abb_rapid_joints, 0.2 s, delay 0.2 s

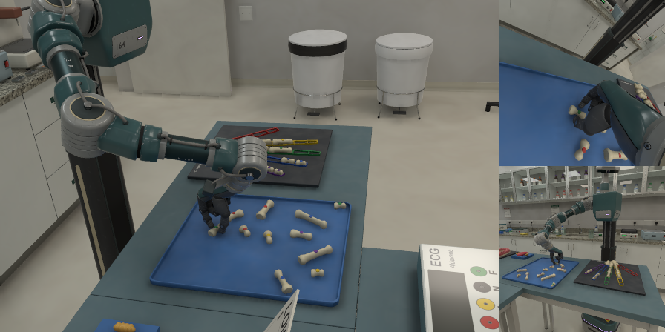R joints 58 36 -79 70 95 -99 -134, 461 -187 21, -1 0 -100, -98 22 1, 10, tips 15 29 124, 15 64 125, 6 43 74, -10 40 66, -22 39 59. Torso joints 825. Base. Camera 1037 -984 687, -45 76 -47, 87 48 -6
MoveAbsJ [58.0,36.3,-79.5,70.3,95.0,-99.5,-134.2], vmax, fine, tool0;
g_MoveTo 9.6;
Set_thumb [15.2,29.2,124.0];
Set_index [15.4,64.4,125.4];
Set_middle [6.3,43.2,74.0];
Set_ring [-9.6,39.9,66.0];
Set_little [-21.7,39.0,59.1];
Set_torso [824.6];
Set_base [0.0,0.0,0.0];

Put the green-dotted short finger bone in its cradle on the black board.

MoveAbsJ [57.7,36.2,-79.5,70.1,94.8,-99.2,-134.5], vmax, fine, tool0;
g_MoveTo 1.9;
Set_thumb [15.2,33.1,124.0];
Set_index [16.4,57.2,125.5];
Set_middle [6.1,43.7,73.4];
Set_ring [-9.6,39.8,66.0];
Set_little [-21.5,39.0,59.1];
Set_base [0.0,-0.1,0.0];
